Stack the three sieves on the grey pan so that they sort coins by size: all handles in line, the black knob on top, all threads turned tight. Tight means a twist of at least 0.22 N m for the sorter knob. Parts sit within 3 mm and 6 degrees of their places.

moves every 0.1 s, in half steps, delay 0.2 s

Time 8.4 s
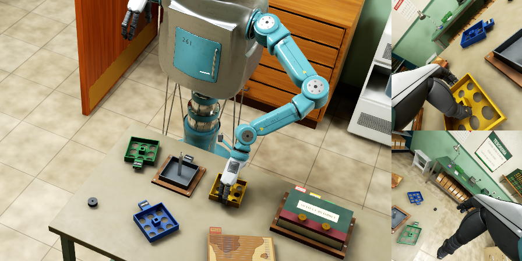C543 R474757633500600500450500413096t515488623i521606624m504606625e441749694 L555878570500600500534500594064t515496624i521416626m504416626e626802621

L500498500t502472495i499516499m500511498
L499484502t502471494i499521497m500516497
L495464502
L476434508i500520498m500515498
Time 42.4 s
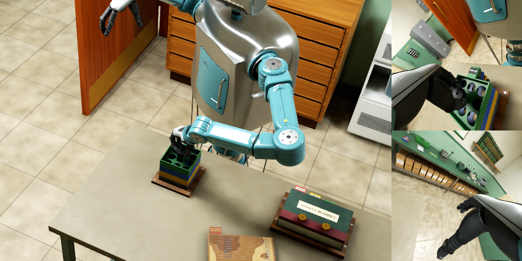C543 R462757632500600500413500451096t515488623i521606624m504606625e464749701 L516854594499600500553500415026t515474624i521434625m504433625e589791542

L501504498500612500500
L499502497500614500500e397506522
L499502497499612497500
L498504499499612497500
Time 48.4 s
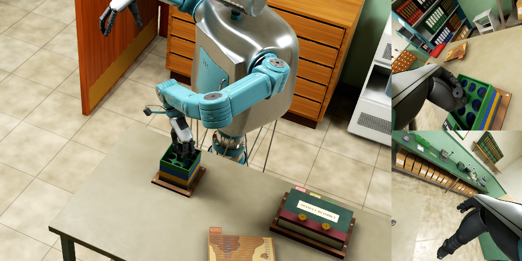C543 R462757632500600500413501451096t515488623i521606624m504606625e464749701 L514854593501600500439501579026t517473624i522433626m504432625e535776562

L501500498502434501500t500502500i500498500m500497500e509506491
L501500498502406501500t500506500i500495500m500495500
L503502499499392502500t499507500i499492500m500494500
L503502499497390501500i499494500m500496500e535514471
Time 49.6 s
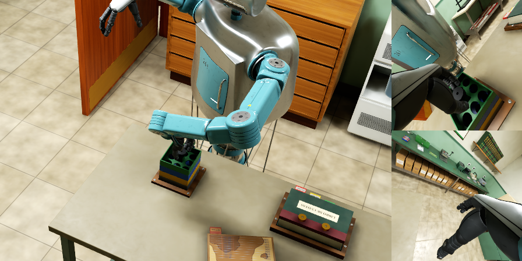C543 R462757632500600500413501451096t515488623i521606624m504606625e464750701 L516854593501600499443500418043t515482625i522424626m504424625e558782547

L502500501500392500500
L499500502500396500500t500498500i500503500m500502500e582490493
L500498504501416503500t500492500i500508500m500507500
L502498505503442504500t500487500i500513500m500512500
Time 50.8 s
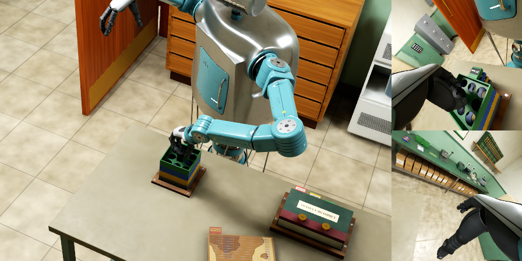C543 R462757632500600500413500451096t515488623i521606624m504606625e464749701 L516854594500600500563500423025t516473624i521434625m504432625e588781542

L500500496500592500500m500504499
L497500496500608500500e410506508
L497500496500612500500
L496500498501612498500e398502524
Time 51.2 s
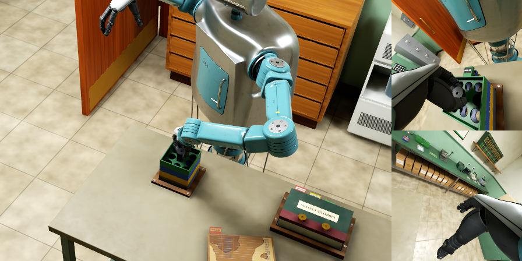C543 R462757632500600500413500451096t515488623i521606624m504606625e464749701 L516854593500600499525499403025t516472624i522433625m504432625e580782542

L498500499501612498500
L498500499500612500500e409496534
L498500499500614500500
L497500501501614498500e420492542
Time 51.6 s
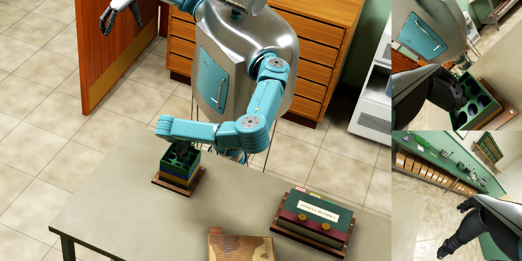C543 R462757632500600500413500451096t515488623i521606624m504606625e464749701 L516854592500600500447500415025t516473624i522434625m504432625e560783546

L497500501501612498500t499492499i499506499
L497500501500610500500t499491498
L497500501500610500500t499490498i499507498e457486532
L498500504500610500500
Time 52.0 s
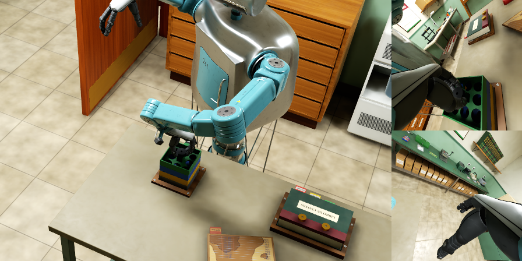C543 R462757632500600500413500451096t515488623i521606624m504606625e464749701 L515854592500600501402500482025t516473624i521434625m504433625e544782554

L498500504498608499500e472482524
L501500503498588499500
L501500503500560500500t499492498i500506499e489478512
L502500501500534500500t499496499i500502499m500501499
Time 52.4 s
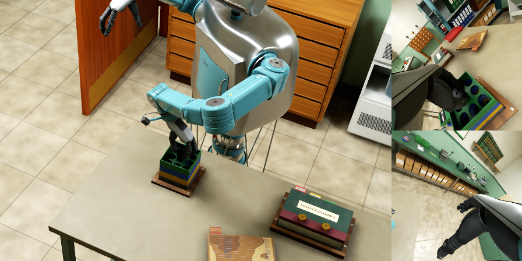C543 R462757632500600500413501451096t515488623i521606624m504606625e464749701 L514854592500600500419500559025t516473624i521434625m504433625e536779560

L502500501500516500500t500501500i500499500m500499500
L502500501500494500500t500501500
L502500501500470500500t500502500i500498500m500498500
L503500499500436500500t499502500i500498500m500497500e505508496
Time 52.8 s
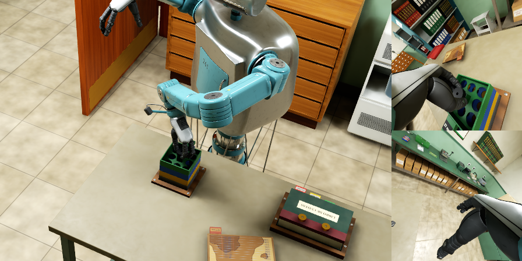C543 R462757632500600500413500451096t515488623i521606624m504606625e464749701 L514854593500600500441500580026t516474624i521434625m504432625e535776562

L501500498500408500500t499504500i500495500m500495500
L501500498500394500500t499506500i500491500m500494500
L503500499500390500500i500493500e535516471
L503500499500388500500i500497500
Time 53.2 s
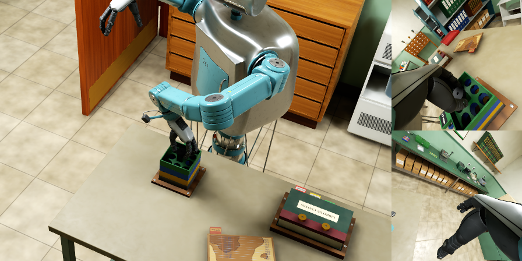C543 R462757632500600500413500451096t515488623i521606624m504606625e464749701 L515854593500600499412500548032t516477624i521430625m504429625e536778560

L503500499500388500500e552508464
L503500499500390500500
L503500499500390500500e575502459
L502500501500390500500
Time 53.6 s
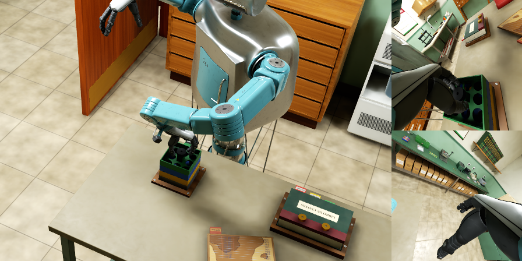C543 R462757632500600500413500451096t515488623i521606624m504606625e464749701 L515854593501600500405500468042t515482624i521424625m504425625e545781554

L502500501499390502500e589500467
L502500501499390502500
L502500501500390500500
L501500503500392500500e593494485
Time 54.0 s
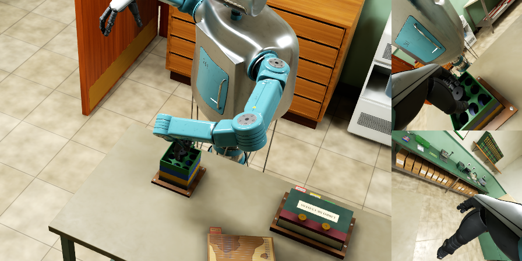C543 R462757632500600500413501451096t515488623i521606624m504606625e464749701 L516854593500600499460500408042t515482624i521424625m504425625e562782545

L501500503500396500500t500498500i500501500m501501500
L500498504502414501500t500492500i500507500m501506500
L500498504502438501500t500487500i500512500m500512500
L499498502502466501500t500488500i500512500m500512500
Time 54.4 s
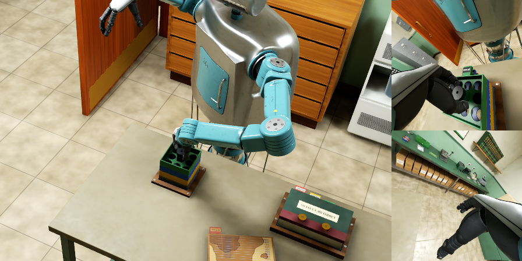C543 R462757632500600500413501451096t515488623i521606624m504606625e464749701 L516854593501600499538499407042t515482624i521425625m504425625e582781542

Lt500495500i500506500m500505500
L500500500500498500500t501497499i500501499m500498499
Lt501493497i499503498m500499498
Lt501490497i499504498m500501498
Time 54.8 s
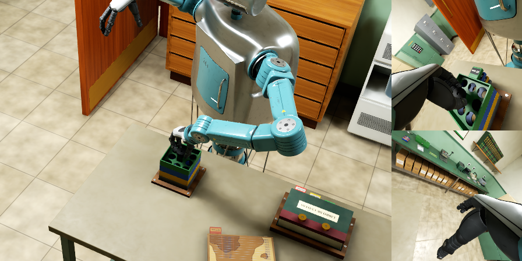C543 R462757632500600500413500451096t515488623i521606624m504606625e464749701 L516853594500600500563500422026t515474625i522434626m504433626e588780542

Lt501495498i499503499m500501499
L498500499500512500500t501493499i500505499m500504500
L499500497500530500500
L500502496498558499500t500493499m500503500
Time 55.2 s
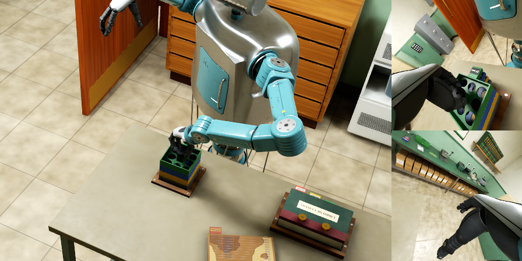C543 R462757632500600500413500451096t515488623i521606624m504606625e464749701 L516854593500600500563500423026t515473624i521433625m504431625e588780542

L499502497498588499500
L499502497500606500500t499493498i499507498m500503499
L499502497503610499500t499492498e405508514
L499502497501612498500t499491498i499508499m501504499
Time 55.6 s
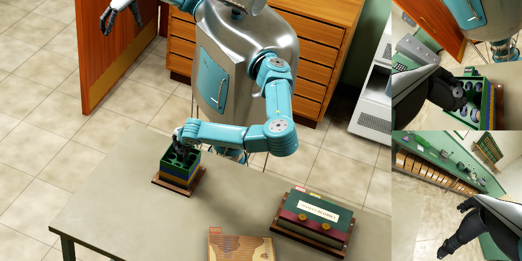C543 R462757632500600500413500451096t515488623i521606624m504606625e464749701 L516854593500600499527499404026t516473624i521432625m504432625e580782542

L499502497498612499500e402500529
L498502499500610500500i500508498
L498502499500610500500t499490498i500507498e416496538
L498502499498610499500m500503499
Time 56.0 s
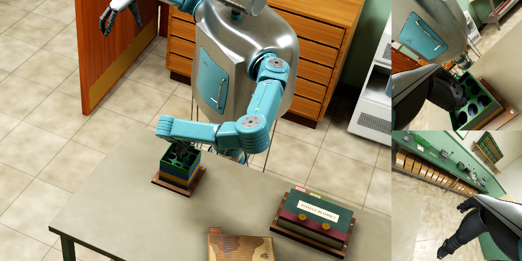C543 R462757632500600500413500451096t515488623i521606624m504606625e464749701 L516854593500600500448500415025t516473624i521433626m504432625e560783546

L498502499497612501500e435490539
L498502499500612500500
L498502499500610500500e453486535
L497502501498610499500
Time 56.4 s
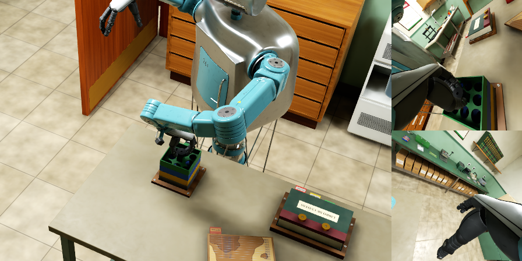C543 R462757632500600500413500451096t515488623i521606624m504606625e464749701 L515854592500600500402500480025t516474625i521434625m504433625e544782554

L499502502497608501500
L499502502500588500500e487484512
L500502500500562500500t499491498i500505499
L500500500500536500500t500496499i500502499m500501499
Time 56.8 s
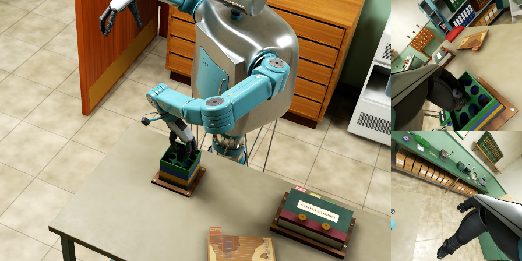C543 R462757632500600500413501451096t515488623i521606624m504606625e464749701 L515854593500600500418500558025t515474625i521434625m504433625e536779560

L500500500500518500500t500501500i500499500m500499500e498484504
L501502498500496500500m500499500e493476510
L500500500500472500500t500501500i500498500m500498500e495488506
L500500500500440500500t500502500i500497500m500497500
